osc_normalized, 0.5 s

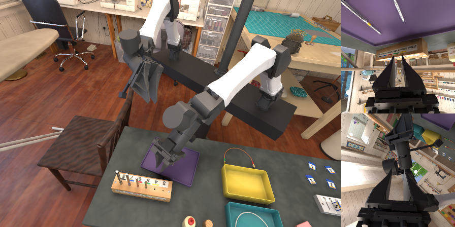R 566 43 210, 21 97 -10, -87 14 -47, 28. L 646 181 58, 73 -2 -69, -4 100 -7, 17. Camera 821 329 547, -55 -43 -72, -69 72 9

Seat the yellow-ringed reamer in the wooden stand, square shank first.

[0.009, -0.051, 0.005, -0.087, -0.511, 0.096, 0.26, -0.319, -0.198, -0.056, -0.032, 0.391, 0.288, 0.55]
